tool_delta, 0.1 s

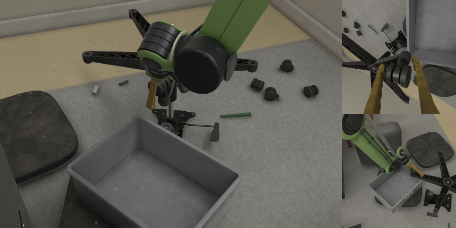R -20 630 806, -2 85 53, -50 45 -74, 80. Camera 981, 1 66 75, 100 -1 0

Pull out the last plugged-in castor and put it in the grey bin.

R500499501504500500500
